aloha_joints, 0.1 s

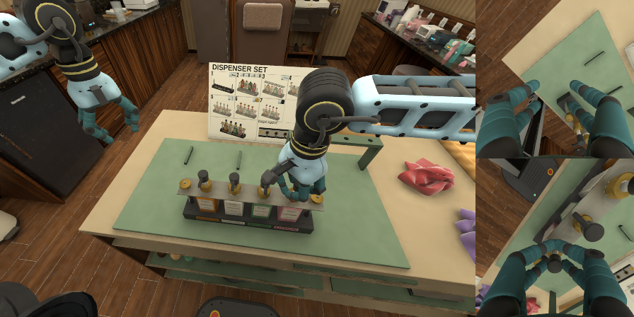R joints 116 35 -100 120 -72 87 -140, 370 -83 196, 4 -5 -100, 75 67 0, 0, tips 18 -5 128, 19 5 128, -19 17 130, -19 -17 130. L joints 120 69 -101 101 -76 105 -6, 445 348 258, 0 -1 -100, 78 -62 1, 43, tips 19 30 131, 19 -30 131, -19 -30 131, -19 30 131. Torso joints 697. Base. Camera 131 12 546, 66 9 -74, 13 -99 0
[2.095, 1.204, -1.755, 1.755, -1.327, 1.828, -0.105, 0.39, 0.019, 0.030, 0.131, 0.019, -0.030, 0.131, -0.019, -0.030, 0.131, -0.019, 0.030, 0.131, 2.027, 0.607, -1.748, 2.089, -1.255, 1.512, -2.438, 0.00, 0.018, -0.005, 0.128, 0.019, 0.005, 0.128, -0.019, 0.017, 0.130, -0.019, -0.017, 0.130, 0.697, 0.000, 0.000, 0.000]

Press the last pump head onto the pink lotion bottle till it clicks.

[2.094, 1.203, -1.756, 1.755, -1.327, 1.828, -0.105, 0.39, 0.019, 0.030, 0.131, 0.019, -0.030, 0.131, -0.019, -0.031, 0.131, -0.019, 0.030, 0.131, 2.020, 0.611, -1.750, 2.089, -1.256, 1.507, -2.445, 0.00, 0.018, 0.007, 0.120, 0.019, -0.016, 0.113, -0.019, -0.012, 0.114, -0.019, 0.012, 0.114, 0.697, 0.000, 0.000, 0.000]
